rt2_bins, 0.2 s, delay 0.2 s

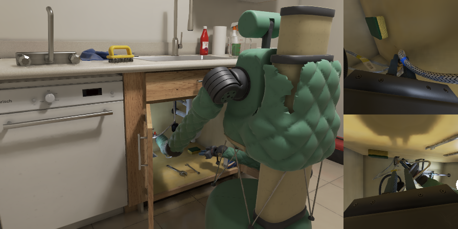R 639 -126 93, 91 18 -38, -29 92 -27, 20. L 902 -60 34, 14 -76 -64, 32 64 -69, 16. Base. Camera -741 991 906, 82 -50 -28, -52 -85 1

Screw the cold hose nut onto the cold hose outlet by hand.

0 128 128 128 128 128 128 209 128 128 128 186 100 126 236 128 128 128
